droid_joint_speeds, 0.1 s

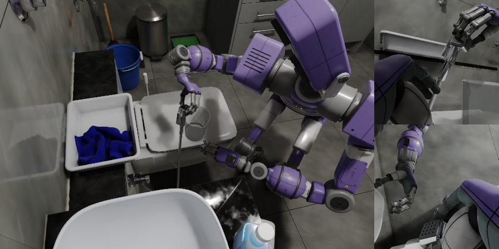R joints 4 29 71 127 121 -91 -101, 324 -366 661, 66 16 -73, 7 96 28, 30, tips 14 24 124, 21 68 125, 4 69 125, -12 69 121. L joints 69 20 -81 104 -30 2 96, 329 -228 525, -26 -84 -48, -59 53 -61, 58, tips 15 -10 124, 21 -83 125, 4 -83 125, -12 -84 122. Torso joints 102. Camera 871 -15 1466, -49 -31 -81, -58 82 4

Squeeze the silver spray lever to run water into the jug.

[0.00, 0.00, 0.00, 0.00, 0.00, 0.00, 0.00, 0.85, 0.000, 0.000, 0.000, 0.000, 0.000, 0.000, 0.000, 0.000, 0.000, 0.000, 0.000, 0.000, 0.20, -0.31, -0.07, 0.34, 0.38, -1.01, 0.16, 0.39, 0.000, 0.000, 0.000, 0.000, 0.000, 0.000, 0.000, 0.000, 0.000, 0.000, 0.000, 0.000, 0.000]
